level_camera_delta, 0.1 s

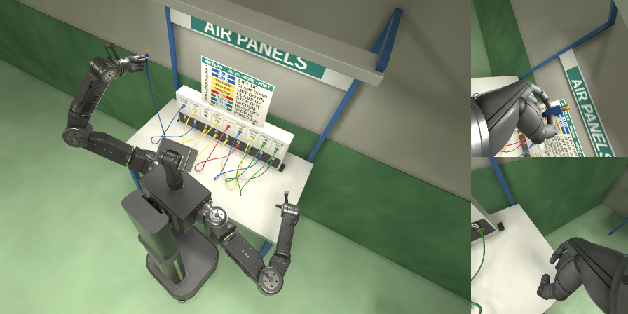R 352 1161 537, -42 78 46, 90 42 10, 14, tips 14 21 91, 14 58 91, 6 37 63, -8 34 56, -17 33 50. L -296 649 939, 92 3 40, 36 -50 -79, 4, tips 13 -27 91, 18 -48 92, 5 -38 53, -9 -37 47, -18 -35 43. Base. Camera 2212, 8 81 58, 99 -10 0

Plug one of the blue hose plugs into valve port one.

R500500499500500500501t500499500i500501500m500500500r500500500l500500499 L500500499500500500496t505480488i502518487m500500500r500500500l500500500 B500500500
